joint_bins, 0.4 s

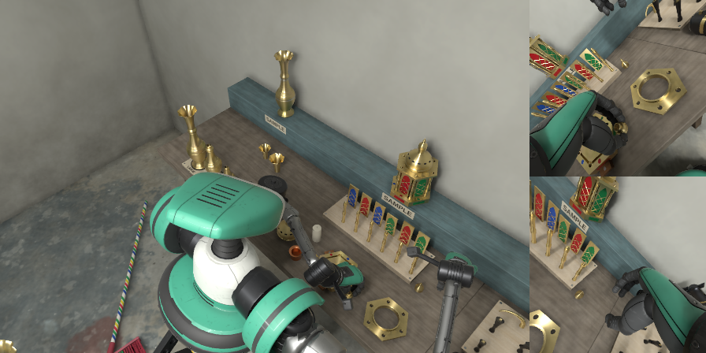R joints 84 90 -61 115 86 -64 15, 499 -367 172, 0 0 -100, 98 20 0, 39, tips 15 20 125, 24 74 126, 6 74 125, -10 40 66, -21 39 60. L joints 85 -7 -89 109 38 -103 95, 332 -190 62, 0 0 -100, -98 21 0, 17, tips 14 -28 124, 23 -60 125, 6 -60 126, -10 -42 56, -22 -41 51. Torso joints 189. Base. Camera -189 -515 1208, 42 55 -73, 75 -66 -7

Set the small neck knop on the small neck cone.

128 128 128 128 129 128 128 103 128 128 128 128 128 128 128 128 128 128 128 128 128 128 128 139 185 138 166 144 141 108 6 128 128 128 128 128 128 128 128 128 128 128 128 128 128 128 128 128 128 128
